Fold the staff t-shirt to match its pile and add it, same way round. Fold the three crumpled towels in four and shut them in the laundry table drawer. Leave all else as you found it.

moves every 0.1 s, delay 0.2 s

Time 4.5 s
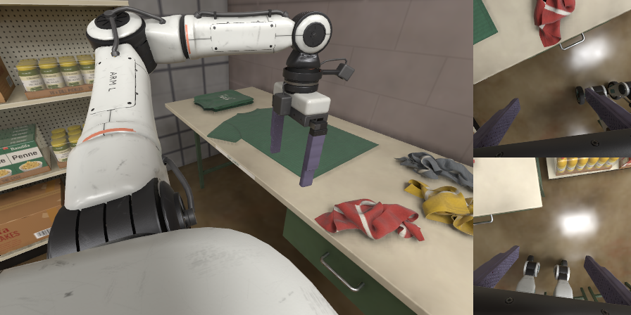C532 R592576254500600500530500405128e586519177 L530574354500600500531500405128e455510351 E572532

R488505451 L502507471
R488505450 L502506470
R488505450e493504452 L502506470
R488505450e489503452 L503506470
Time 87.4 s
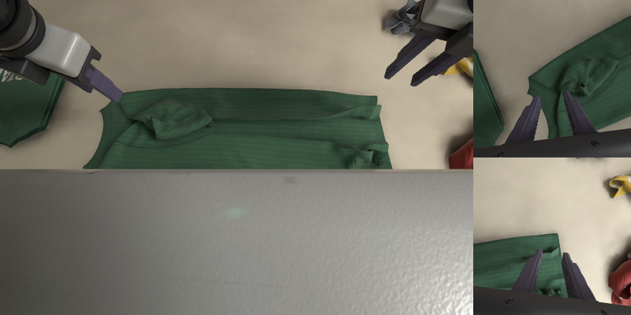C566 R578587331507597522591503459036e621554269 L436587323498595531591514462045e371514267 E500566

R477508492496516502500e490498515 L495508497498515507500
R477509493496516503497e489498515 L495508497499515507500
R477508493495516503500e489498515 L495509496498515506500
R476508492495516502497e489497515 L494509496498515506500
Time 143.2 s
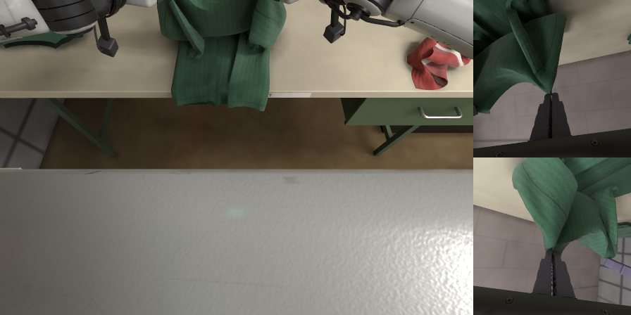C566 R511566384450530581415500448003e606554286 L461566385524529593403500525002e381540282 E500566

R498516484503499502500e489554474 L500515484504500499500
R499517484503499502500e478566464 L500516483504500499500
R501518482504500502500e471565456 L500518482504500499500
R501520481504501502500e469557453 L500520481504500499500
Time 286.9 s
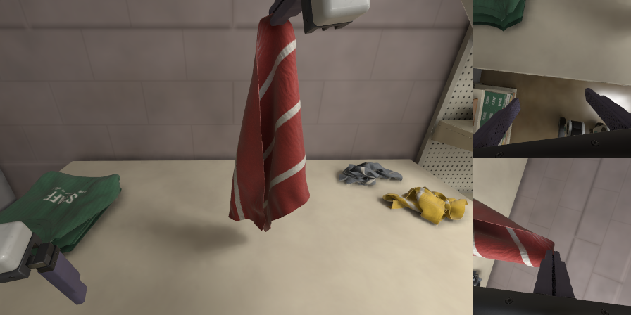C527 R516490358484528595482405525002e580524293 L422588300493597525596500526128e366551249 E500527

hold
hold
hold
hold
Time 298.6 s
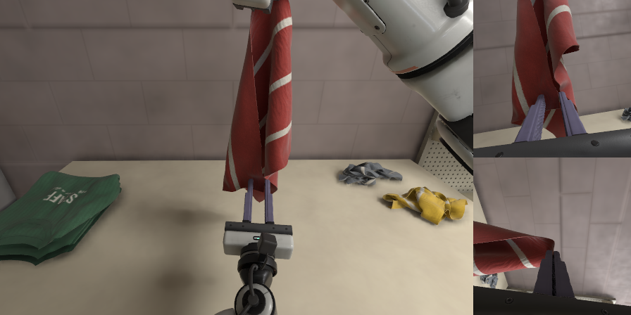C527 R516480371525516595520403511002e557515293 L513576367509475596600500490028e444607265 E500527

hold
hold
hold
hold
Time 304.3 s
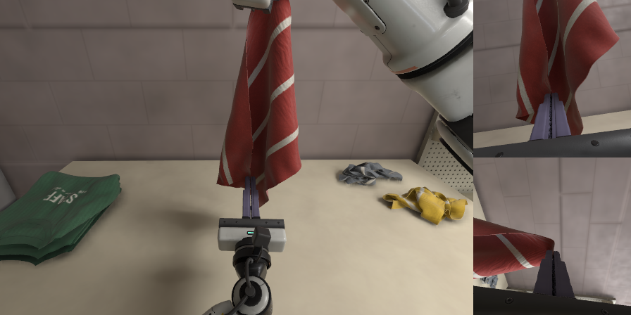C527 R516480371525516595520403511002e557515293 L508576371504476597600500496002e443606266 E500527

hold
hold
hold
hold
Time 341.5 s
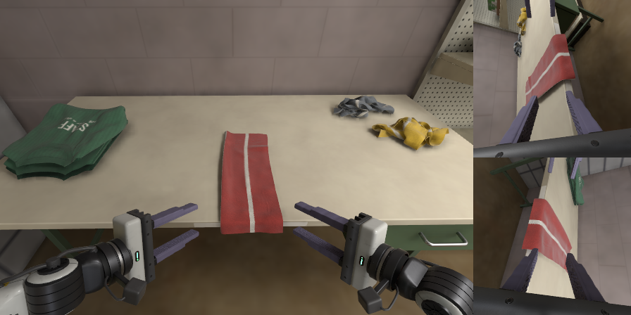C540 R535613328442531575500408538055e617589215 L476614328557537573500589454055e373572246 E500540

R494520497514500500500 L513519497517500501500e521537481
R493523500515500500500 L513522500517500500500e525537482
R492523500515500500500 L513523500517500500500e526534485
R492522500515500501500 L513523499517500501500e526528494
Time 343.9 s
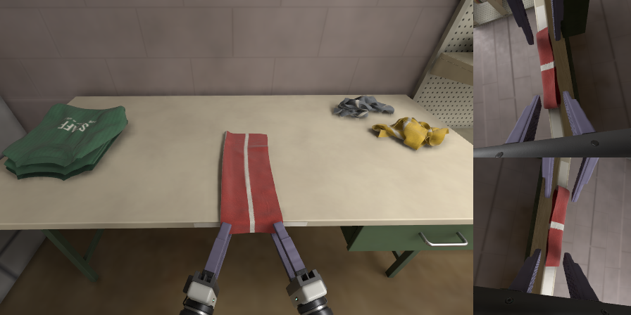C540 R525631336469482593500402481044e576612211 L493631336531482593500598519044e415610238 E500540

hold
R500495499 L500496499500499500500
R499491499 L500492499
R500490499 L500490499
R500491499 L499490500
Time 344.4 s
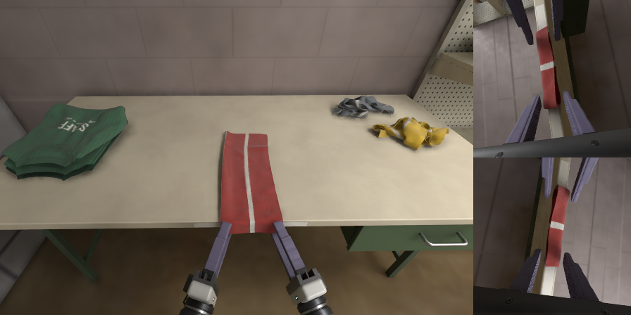C540 R525630336469482593500402481044e576612211 L494630335530482594500598519044e415610237 E500540

R500487499500500500500 L499488500500500500500
R500484499500500500500 L499484500500499500500
R500480499501500500500 L499481499501499499500
R500477498503500501500 L499478499502499499500
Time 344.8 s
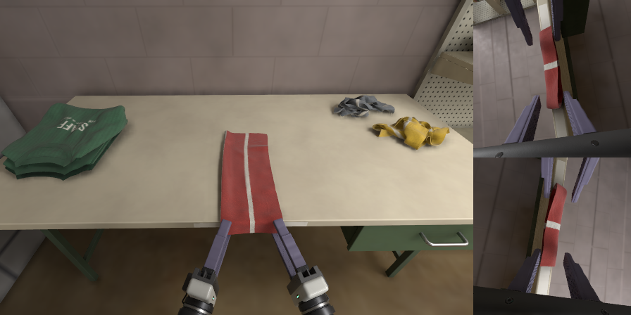C540 R525628335468486594500401485046e576612207 L493628335531486594499599515046e413610234 E500540

R500477498505501501507 L499478499504499499507
L499478498
hold
hold
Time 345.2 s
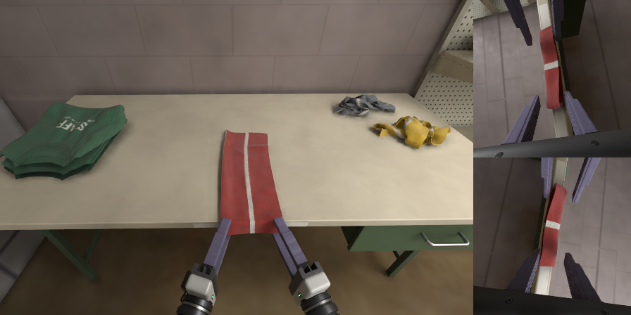C541 R525628334468491594499400491048e575611204 L493628334531491595500600509048e412609232 E500540

hold
hold
R500480497509500501500 L499481498509499500500
R500482497511500502500 L499484498511499500500
R500485497512501502500 L499486498511498499500
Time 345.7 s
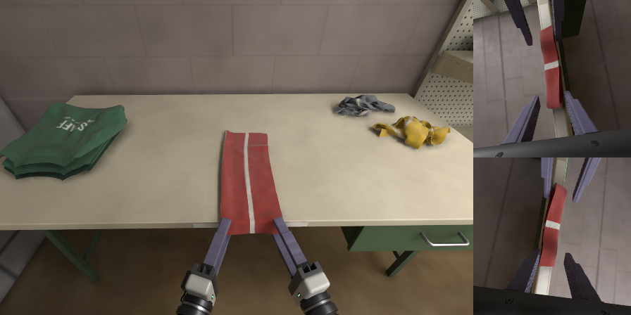C541 R525628335468490594499401490047e576611205 L493628334531490595500599510048e412609233 E500540

R500487496511501501500 L499488497511498499500
R500487494509500501500 L500496496
R499487491507500501500 L500499495503500500500
R499487491 L500499495
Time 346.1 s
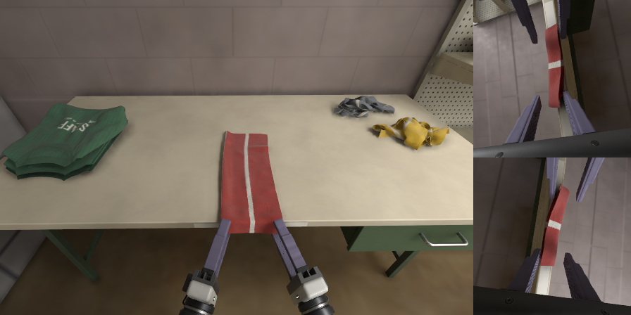C540 R525629335469483593501402482047e576612208 L493626334529479593500598522044e414610235 E500540

hold
L501501500
hold
R500500500
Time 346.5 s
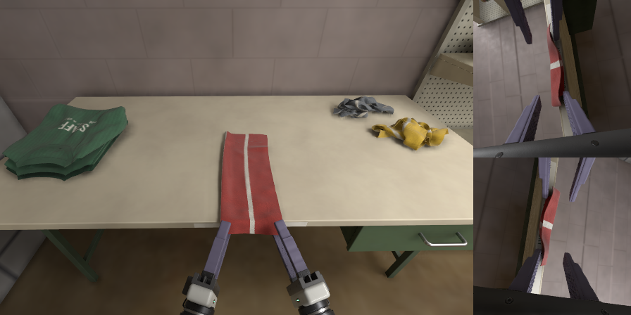C540 R525626333469478592501403477044e576612208 L493626333529478593500597523044e414610236 E500540

hold
L500500500
R500503502497500499500 L500502501497501501500
R500504503494500498500 L500503501494501501500
R500501501495500499500 L500500501495501500500
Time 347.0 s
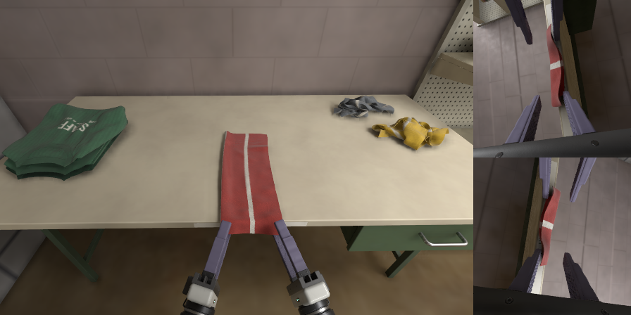C540 R525626333469478592501403477044e576612208 L494626333529478593500597523044e414610236 E500540

R500497500497500500500 L500496500497501500500
R501495500498500500500 L500495500
R500494500498500500500 L500495500498500500500
R500495500498500500500 L500494500
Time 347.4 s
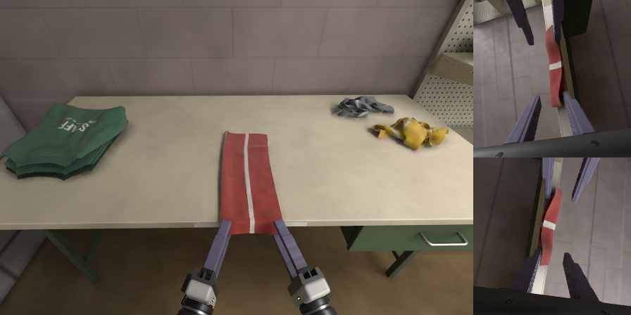C540 R525626334468484594500401484044e576611206 L494626334531485594500599516044e412610234 E500540

R500494500 L500494500498500500500
R500495500498500500500 L500495500
R500496501 L500497500499500500500
hold
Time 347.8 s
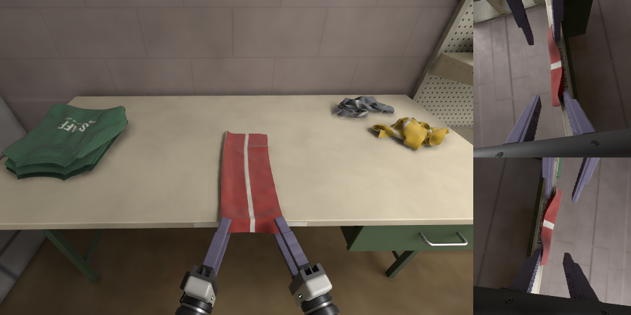C540 R525624334468487594500401486044e575611204 L494623334531487594500599513044e411609233 E500540

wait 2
L500499500
R500499499
R500497499498500500500 L500497500498499500500
R500496499497500500500 L499496500496499500500
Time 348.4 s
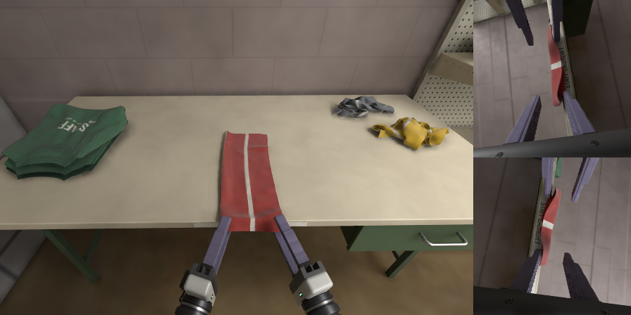C540 R525623334468488594500401487044e575611204 L494623334531488594500599513044e411609233 E500540

R500496499497500500500 L500495499496500500500
R500496499497500500500 L500496499497500500500
R500495499497500500500 L499496499497499499500
R500495499496500500500 L500495500496499499500
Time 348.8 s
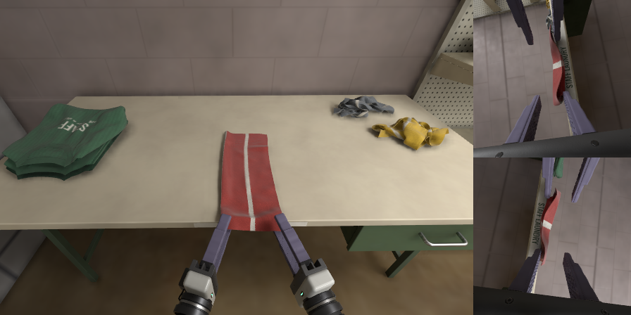C540 R525621334468492595500400492044e574611202 L493621333530493595499600508044e411610231 E500540

R500496500496500500500 L500495501496500500500
R500496502496500500500 L500496502496500500500
R500496502495500500500 L500496502496500500500
R500495501495500500500 L500495501495500500500
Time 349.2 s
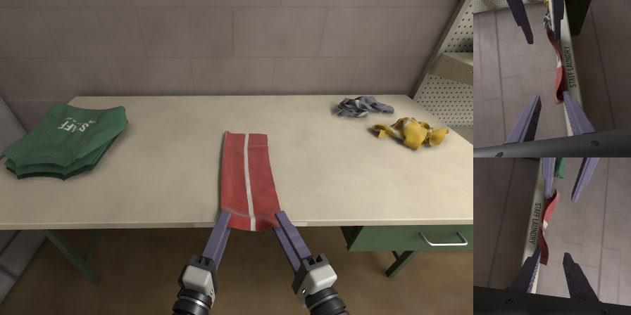C540 R525619334468498595500400497044e572610200 L493619334529498596500600502044e411610230 E500540

R500496502497500500500 L500497502496500500500
R500499504498500500500 L500499504
R500500506 L500499506
R500500506 L500500506499500500500
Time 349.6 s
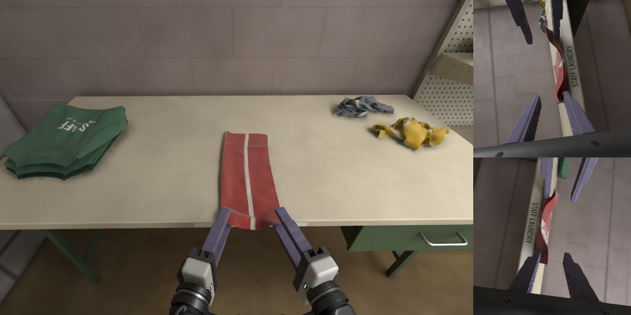C540 R525618335468504595500400504044e569611199 L493618335529504596500600496044e410610230 E500540

R500500506 L500500506
R500500506499500500500 L500500506
R500500505 L500501505
R500500505 L500500505499500500500
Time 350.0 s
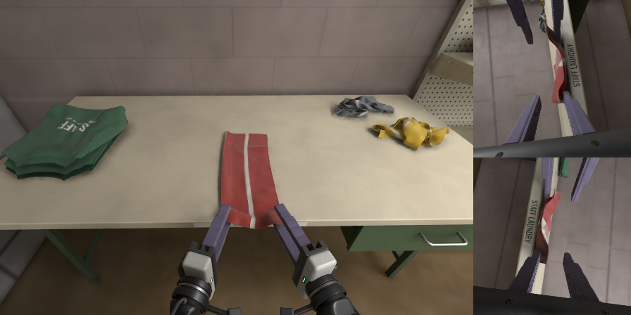C540 R525618338468504595500400505044e568612202 L493618338529504595500600495044e411610232 E500540

R500500504 L500500504
hold
hold
hold
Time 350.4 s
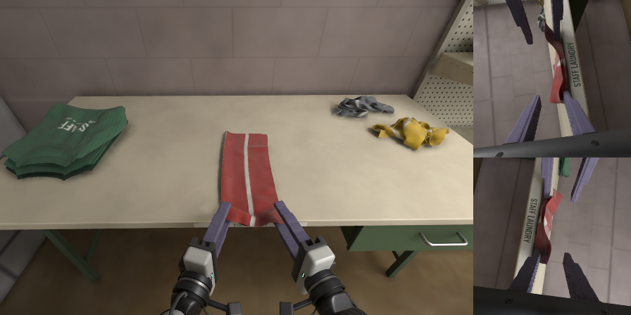C540 R525618339468505595500400505044e568612203 L493618339529505595500600494044e411610233 E500540

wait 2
L499499496
L498499493
L498499491
L499499492
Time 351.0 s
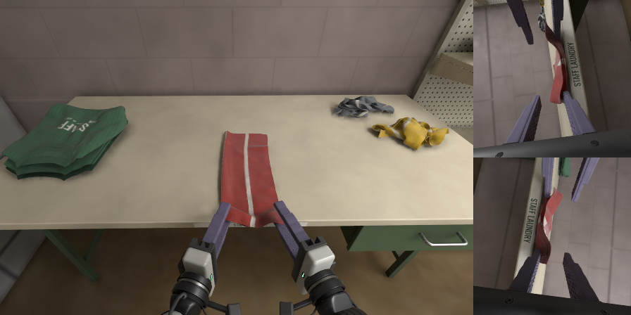C540 R525618339468505595500400505044e568612203 L493617338530505595500600495044e411609232 E500540

L499499495
hold
hold
hold
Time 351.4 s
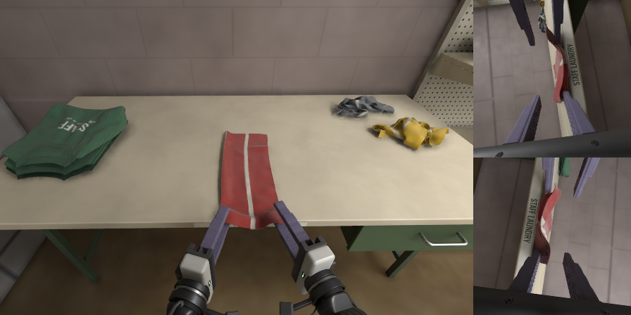C540 R525618339468505595500400505044e568612203 L492617335529505595500600494044e410609230 E500540

hold
R500500500500500500496 L500500500500500500496
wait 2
L500500500500500500496
hold
R500500501500500500496 L500500500500500500496
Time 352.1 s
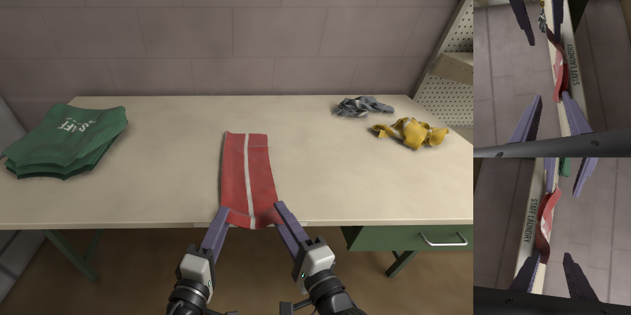C540 R525618339468505595500400505040e568612203 L492617335529505595500600494036e410609230 E500540

hold
R500500500500500500496 L500500500500500500496
hold
R500500500500500500496 L500500500500500500496
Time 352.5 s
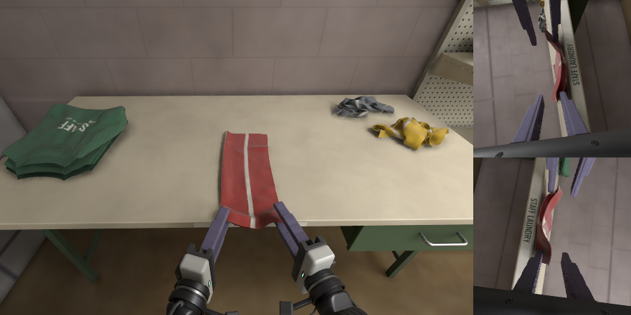C540 R525618339468505595500400505032e568612203 L492617335529505595500600494028e410609230 E500540

hold
R500500500500500500496 L500500500500500500496
hold
R500500500500500500496 L500500500500500500496
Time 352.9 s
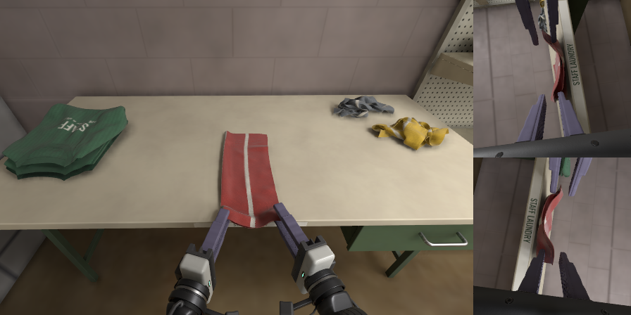C540 R525618339468505595500400505024e568612203 L493617335529505595500600494020e410609230 E500540

hold
R500500500500500500496 L500500500500500500496
hold
R500500500500500500496 L500500500500500500497
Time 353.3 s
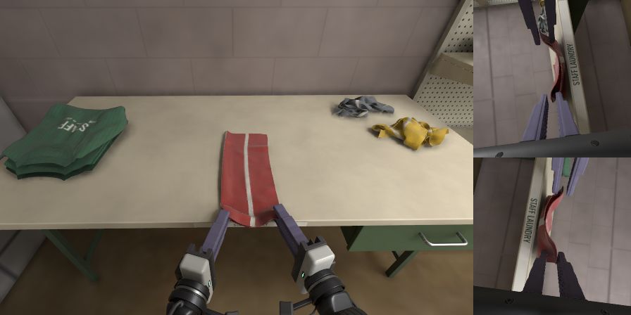C540 R525618339468505595500400505016e568612203 L493617335529505595500600494012e410609230 E500540

hold
R500500500500500500497 L500500500500500500497
hold
R500500500500500500497 L500500500500500500497
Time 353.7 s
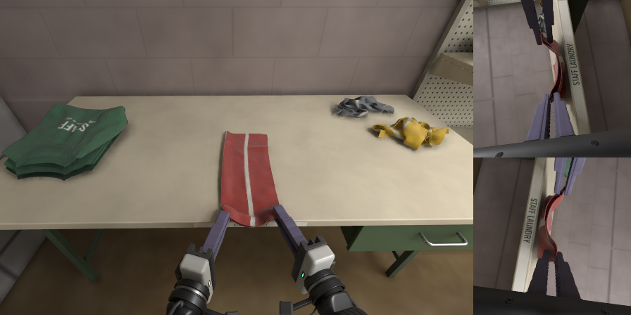C540 R525618339468505595500400505012e568612203 L493617335529505595500600494008e410609230 E500540

hold
R500500500500500500497
L500500500500500500506
hold
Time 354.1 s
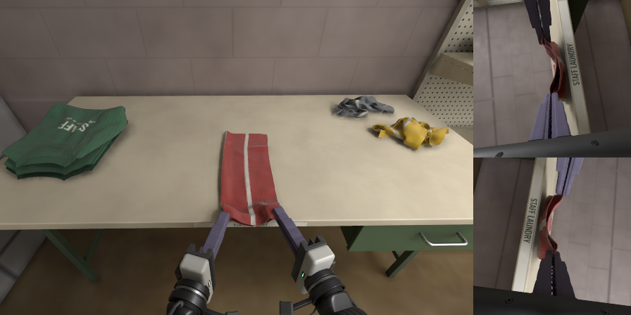C540 R525618339468505595500400505002e568612203 L493617335529505595500600494002e410609230 E500540

R500501500500500500506 L500501500
L500502500
R500502500 L500502500
R500502500 L500502500
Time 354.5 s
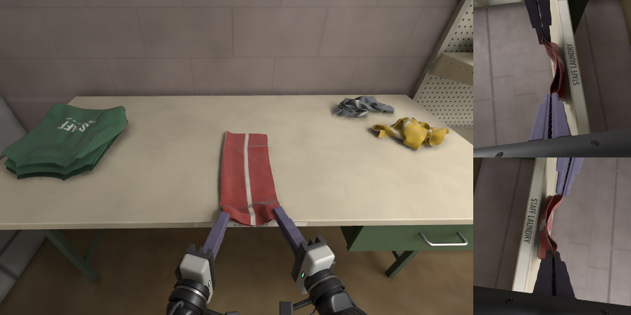C540 R525618339468504595500400505002e568612203 L493618335529505595500600495002e410609230 E500540

R500502500 L500502500
R500502500 L500502500
R500502500 L500503500
hold
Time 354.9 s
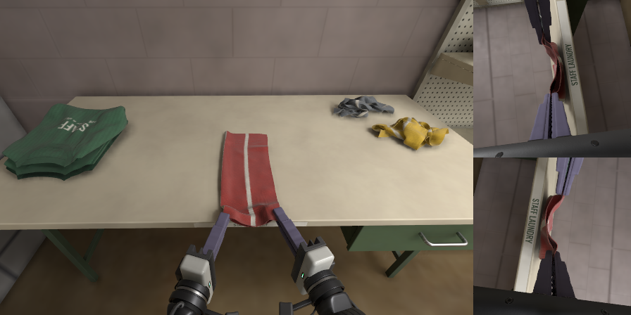C540 R525619339468505595500400505003e568612204 L493618335529505595500600495002e410609230 E500540

R500501500 L500502500
R500502500 L500502500
R500503500 L500502500
L500502500
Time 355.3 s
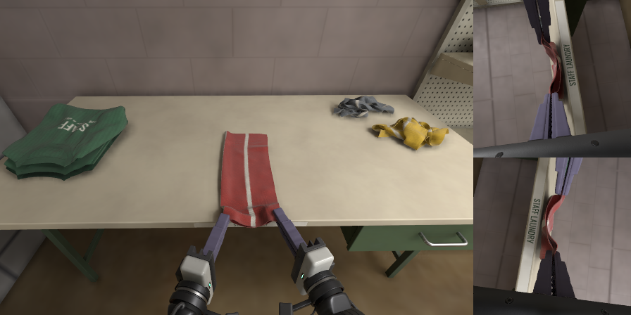C540 R525620339468504595500400505003e569612204 L493619335530505595500600495002e410609230 E500540

R500502500 L500503500
R500502500 L500503500
R500502500 L500502500
R500502500 L500502500
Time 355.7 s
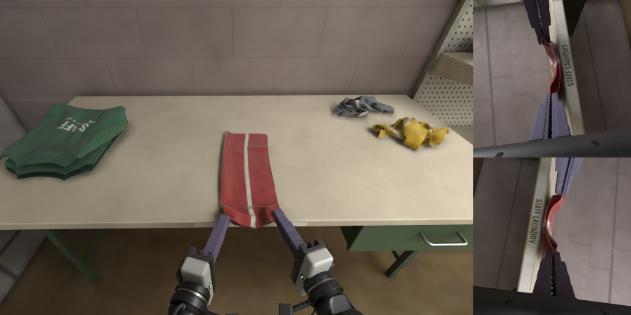C540 R525621339468505595500400505003e569612204 L493620335529505595500600495002e410610230 E500540

R500502500 L500502500
R500502500 L501502500
hold
L500501500
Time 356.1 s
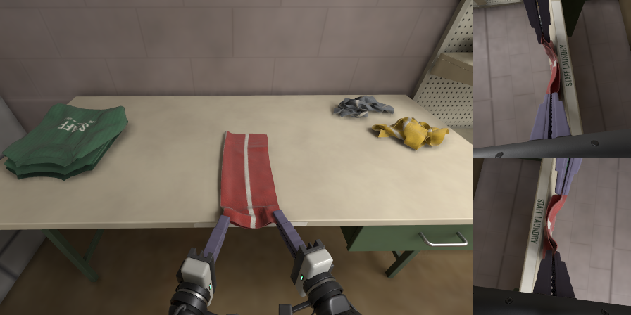C540 R525621339468505595500400505003e569612204 L493621335529505595500600494002e410610229 E500540

hold
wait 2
R500491498496499500500 L499490499497501500500
R500483496492498500500e488500493 L499480498493502499500
R501480495491498500500e485500494 L500476497491503499500
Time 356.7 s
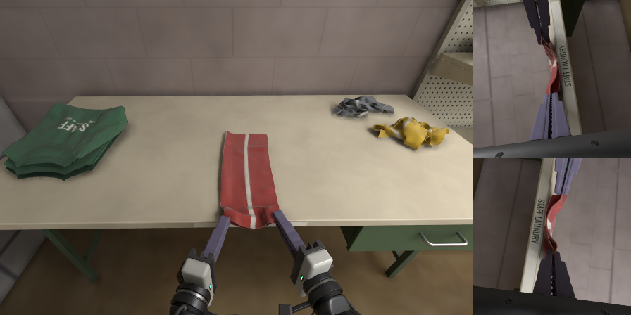C540 R525621339468505595500400506003e569612203 L493621335530506595500600494002e410609229 E500540

R501479495492498500500e486501498 L500476497492503500500
R501479496492497500500e488501503 L500477497492502500500
R500480496491497501500e489502507 L500477496492502499500
R500479495491498501500e491503511 L501477496491503499500
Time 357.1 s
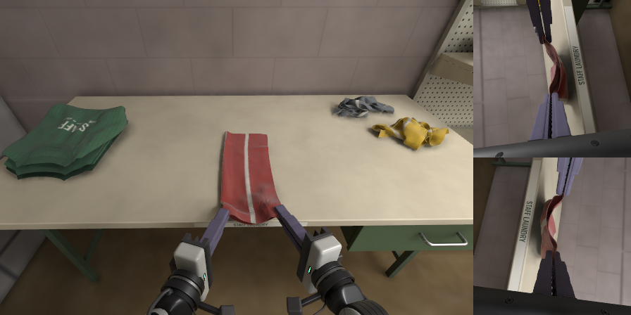C540 R525612337465518592500402519003e562612202 L492611334533517593500598482002e404606235 E500540

R501480495491498500500e492504514 L500478496491502500500
R501480495491499500500 L500478496491501500500
R500481494490499500500 L500479495490500499500
R500481493489500500500 L501480494489500499500
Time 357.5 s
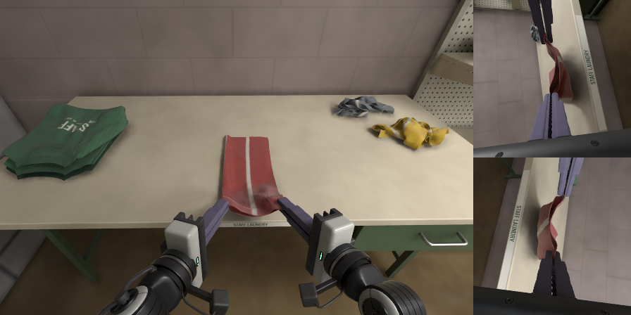C540 R526603335462529588500405532003e558614208 L492601332536529588500595469002e402603245 E500540

R500481493488500500500e498504536 L501480494489500500500
R499481493488500499500e506502543 L500480494489500500500
R500481493489500499500e504499546 L501480494489500500500
R500481492489500500500 L501479494489500500500
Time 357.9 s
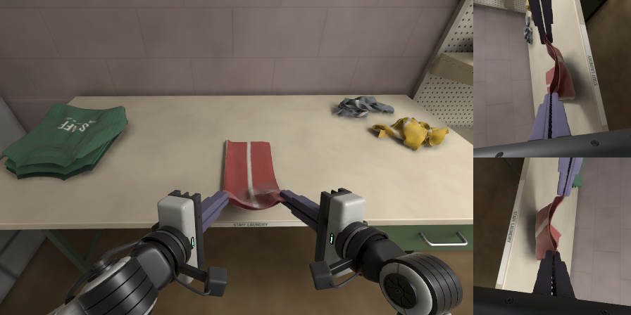C540 R526594332462543582500412547003e557615224 L492591329537543583500589454002e407601256 E500540

R500481492488500500500 L500479494489500500500
R500481493488499500500 L500480493488500500500
R499480493489499500500 L500480493488500500500
R498479493490499500500e526478554 L500479494489500500500e517479531
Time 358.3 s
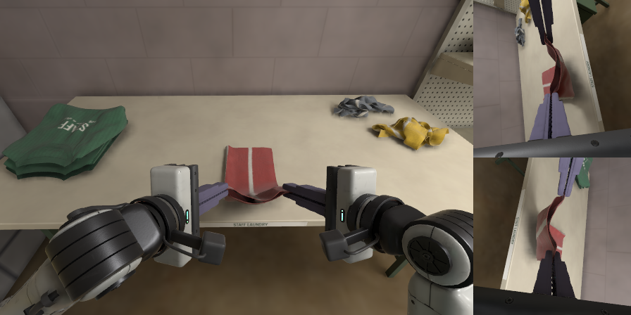C540 R526585329462556573500421561003e555612245 L493582327537556574500580440002e416596269 E500540

R499478494490499499500e571466558 L500479495490500500500e510473531
R502480495489499499500e581452554 L501478495490500500500e507469530
R502480494488500500500e564446544 L501478495489500500500e502463529
R500479493488500501500e544447535 L500478494489500500500e493456527
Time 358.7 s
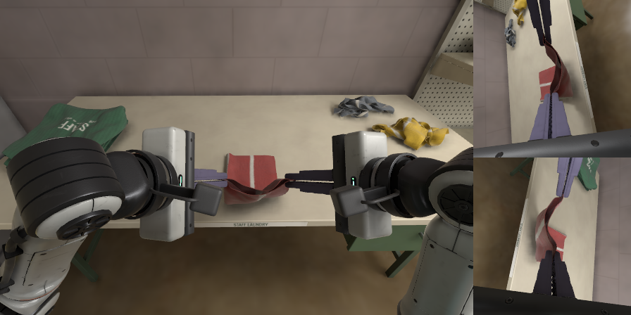C540 R525576326463567564499431572003e577597269 L493573324537567564500569427002e422585283 E500540

R499480494489499501500e530452527 L499479494490500500500e489456522
R500487496493499501500e516470515 L500486496493500500500e493473512
Re505489504 Le498491504
hold
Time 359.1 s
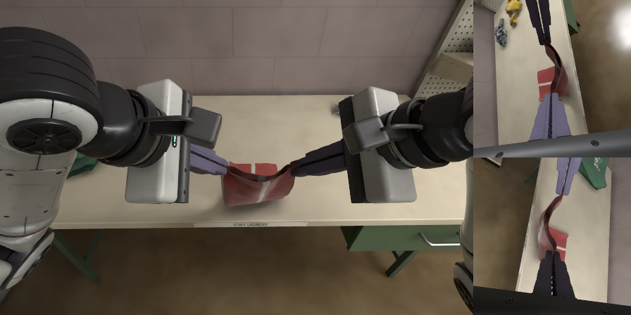C540 R526568324463576553499442582003e590580280 L492564322537576554500558419002e420570291 E500540

R500500500500500500500
R500500500
L500500500
hold
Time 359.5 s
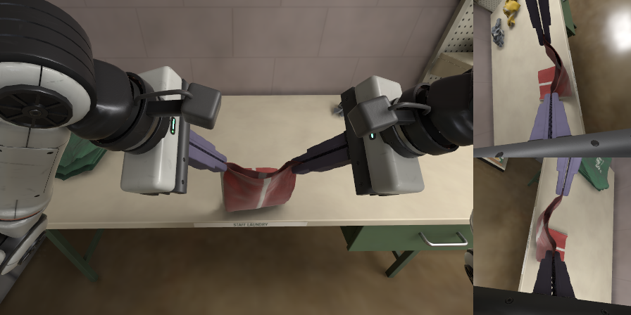C540 R526566323462577551499444583003e591577281 L493563321537577552500556417002e419568292 E500540

hold
R504489500505500500500e511492499 L502489501506500499500e494490502
R507482500510500500500e522486496 L503482501511500499500e489481504
R505493502506500500500e523489493 L502493503506500500500e485485501
R501509506499500500500e518494491 L501510507499500500500e483493498
R500517508496500500500e516496491 L500518510495500499500e482496495
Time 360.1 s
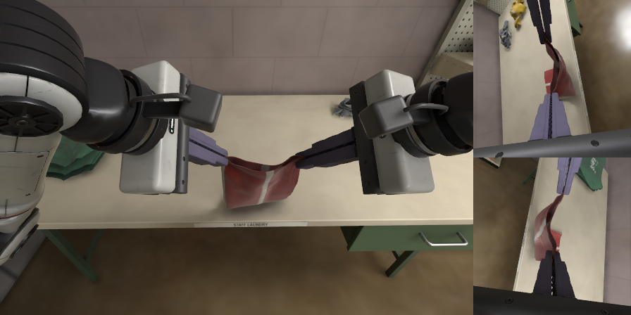C540 R527562323462572558499437578003e598573279 L493559322537571559501564423002e415563293 E500540

R500518507495500500500e515496491 L500518509495501499500e483496495
R500518506495500501500e514494492 L500517507496501500500e485495495
R500517507496500500500e512494493 L499517508496500500500e487495496
R500516511496500500500e506498496 L499516512496500500500e492500496
